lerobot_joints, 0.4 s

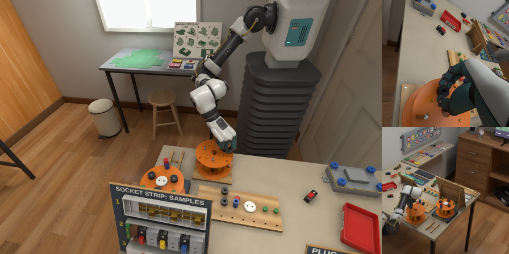R joints 9 41 110 67 -83 -34, 437 -315 115, -1 0 -100, 62 78 0, 19, tips 15 32 123, 24 64 125, 6 66 125, -10 40 60, -21 40 54. Torso joints 387. Base. Camera 978 -399 685, -76 -6 -65, -5 100 -4
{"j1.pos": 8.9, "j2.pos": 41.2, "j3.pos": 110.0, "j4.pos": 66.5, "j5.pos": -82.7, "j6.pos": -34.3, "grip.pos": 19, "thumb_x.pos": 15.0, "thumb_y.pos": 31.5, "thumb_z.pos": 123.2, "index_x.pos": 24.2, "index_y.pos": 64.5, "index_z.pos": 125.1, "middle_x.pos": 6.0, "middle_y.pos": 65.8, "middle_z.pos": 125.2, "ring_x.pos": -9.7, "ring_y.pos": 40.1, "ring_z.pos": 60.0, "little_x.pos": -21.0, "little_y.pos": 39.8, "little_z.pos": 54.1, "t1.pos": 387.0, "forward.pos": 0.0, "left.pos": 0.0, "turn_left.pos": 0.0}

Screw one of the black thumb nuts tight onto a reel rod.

{"j1.pos": 1.8, "j2.pos": 27.6, "j3.pos": 120.9, "j4.pos": 24.9, "j5.pos": -81.6, "j6.pos": 9.5, "grip.pos": 4, "thumb_x.pos": 16.3, "thumb_y.pos": 44.8, "thumb_z.pos": 119.1, "index_x.pos": 22.3, "index_y.pos": 54.8, "index_z.pos": 122.2, "middle_x.pos": 5.5, "middle_y.pos": 57.1, "middle_z.pos": 122.1, "ring_x.pos": -9.7, "ring_y.pos": 40.6, "ring_z.pos": 57.4, "little_x.pos": -21.1, "little_y.pos": 40.8, "little_z.pos": 51.8, "t1.pos": 386.9, "forward.pos": 0.0, "left.pos": 0.0, "turn_left.pos": 0.0}
